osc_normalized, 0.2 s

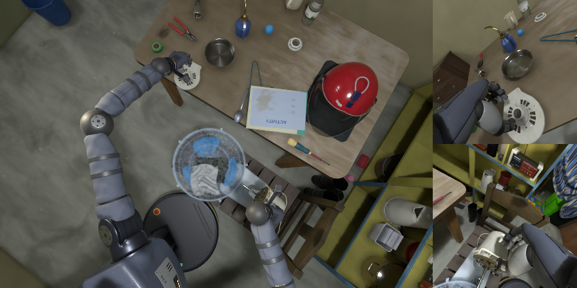R 547 30 930, 8 23 -97, 47 -87 -17, 27, tips 15 27 124, 21 69 125, 4 70 125, -12 71 122, -27 73 109. L 492 734 882, 0 0 -100, -83 -56 0, 45, tips 15 -18 124, 21 -77 125, 4 -79 125, -12 -81 122, -28 -83 109. Camera 413 237 1897, 5 12 -99, 89 -45 -1

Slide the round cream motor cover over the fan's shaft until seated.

[0.000, 0.000, 0.000, 0.000, 0.000, 0.000, 0.34, -0.004, -0.062, 0.009, 0.001, 0.028, 0.005, 0.000, 0.009, 0.011, 0.000, 0.000, 0.000, 0.000, 0.000, 0.000, 0.000, 0.000, 0.000, 0.000, 0.000, 0.000, -0.09, 0.000, 0.000, 0.000, 0.000, 0.000, 0.000, 0.000, 0.000, 0.000, 0.000, 0.000, 0.000, 0.000, 0.000, 0.000]
